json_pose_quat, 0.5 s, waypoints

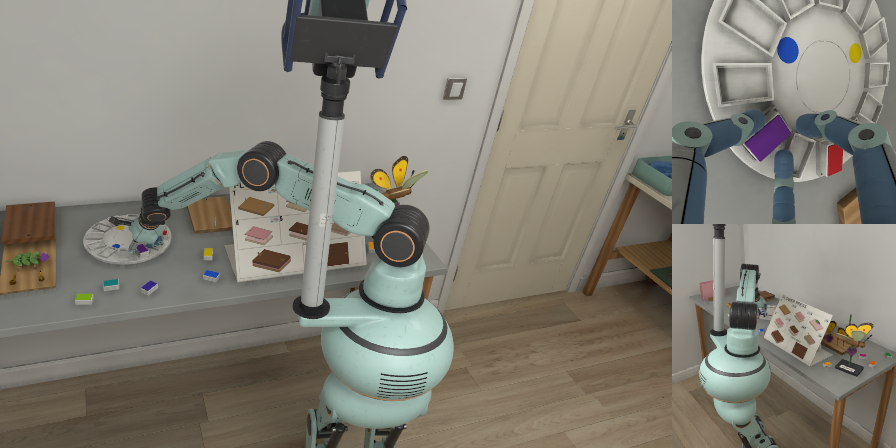R 382 666 46, 48 27 -84, 81 -51 30, 33, tips 0 -27 147, 17 10 145, -23 13 147. Base. Camera -1130 420 1113, 82 -19 -54, -15 -98 12
{"arm": {"position": [0.382, 0.666, 0.046], "rotation": [0.009, 0.820, 0.495, 0.287], "gripper": 0.033, "thumb": [0.000, -0.027, 0.147], "index": [0.017, 0.010, 0.145], "middle": [-0.023, 0.013, 0.147]}, "base": [0.000, 0.000, 0.000]}

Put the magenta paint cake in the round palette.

{"arm": {"position": [0.485, 0.519, 0.119], "rotation": [0.119, 0.901, 0.340, 0.242], "gripper": 0.043, "thumb": [0.000, -0.030, 0.147], "index": [0.025, 0.015, 0.146], "middle": [-0.025, 0.014, 0.147]}}
